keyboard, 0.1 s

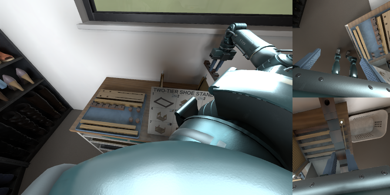R 434 335 562, -1 100 -1, 99 1 -10, 25. L -458 175 176, 0 100 0, 74 0 67, 110. Base. Head -42 47. Camera 611, 0 73 68, 100 0 0

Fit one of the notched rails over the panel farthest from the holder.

R> d5 f1 w1 e1 x25
